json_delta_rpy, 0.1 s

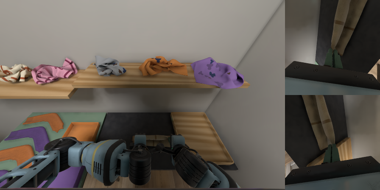R 378 -148 111, 69 -1 -72, 72 -2 69, 1. L 383 12 106, 69 2 -73, -73 0 -69, 4. Base. Head 0 42. Camera 166 0 621, 74 0 -67, 0 -100 0

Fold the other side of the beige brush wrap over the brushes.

{"right": {"grip": 0.03}, "left": {"grip": 0.05}}
